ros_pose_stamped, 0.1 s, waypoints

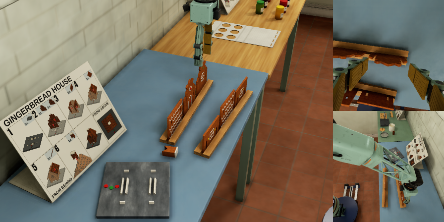R 867 -12 174, 0 0 -100, 2 -100 0, 102. Base. Camera 367 1457 993, 34 -74 -58, -91 -41 -1
pose: {position: {x: 0.8668, y: -0.0121, z: 0.1743}, orientation: {x: 1.000, y: 0.012, z: -0.002, w: 0.001}}
gripper: {position: 0.1018}
base: {forward: 0.0000, left: 0.0000, turn_left: 0.000}

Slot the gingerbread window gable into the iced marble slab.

pose: {position: {x: 0.8672, y: -0.0107, z: 0.1544}, orientation: {x: 1.000, y: 0.012, z: -0.001, w: 0.001}}
base: {forward: 0.0000, left: 0.0004, turn_left: 0.000}
